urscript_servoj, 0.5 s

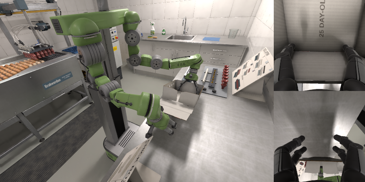R joints 19 -14 87 41 142 157 -73, 500 -224 126, 6 45 -89, -100 4 -5, 78, tips 18 -47 146, 18 47 147, -18 47 146, -18 -47 146. L joints 25 1 65 32 80 -140 34, 516 282 21, -1 -46 -89, -100 2 0, 126, tips 18 72 147, 18 -74 147, -18 -74 147, -18 74 146. Torso joints 732. Base. Camera 634 -604 623, -47 67 -57, 84 53 -8
servoj([0.3310, -0.2358, 1.5117, 0.7122, 2.4759, 2.7400, -1.2683]) # right
rq_move(96) # right
set_thumb([0.018, -0.047, 0.146]) # right
set_index([0.018, 0.047, 0.147]) # right
set_middle([-0.018, 0.047, 0.146]) # right
set_ring([-0.018, -0.047, 0.146]) # right
servoj([0.4324, 0.0233, 1.1365, 0.5575, 1.3999, -2.4449, 0.5993]) # left
rq_move(0) # left
set_thumb([0.018, 0.072, 0.147]) # left
set_index([0.018, -0.074, 0.147]) # left
set_middle([-0.018, -0.074, 0.147]) # left
set_ring([-0.018, 0.074, 0.146]) # left
set_torso([0.732])
set_base([0.000, 0.000, 0.0000])

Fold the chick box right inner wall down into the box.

servoj([0.2253, -0.2745, 1.3869, 0.8811, 2.6542, 2.6238, -1.0369]) # right
servoj([0.3395, -0.0677, 1.1811, 0.6779, 1.2069, -2.4083, 0.6317]) # left
set_thumb([0.018, 0.074, 0.146]) # left
set_index([0.018, -0.076, 0.146]) # left
set_middle([-0.018, -0.075, 0.147]) # left
set_ring([-0.018, 0.074, 0.147]) # left
set_base([0.000, 0.000, 0.0001])
